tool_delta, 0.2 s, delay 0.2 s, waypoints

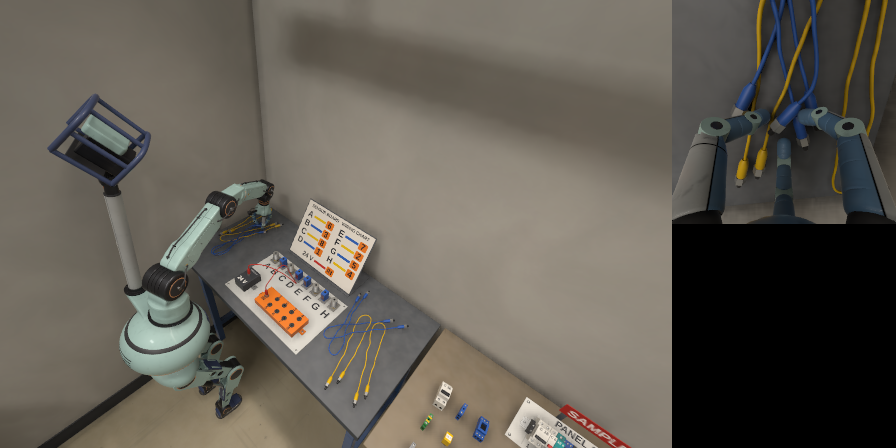R -346 1175 1379, -14 99 -5, -28 0 96, 38, tips 0 -27 146, 23 13 146, -23 14 147. Base. Camera 1191, 5 64 77, 100 -7 0

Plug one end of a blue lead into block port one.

R499500504500500500501t500500500i500500500m500500500 B499500500
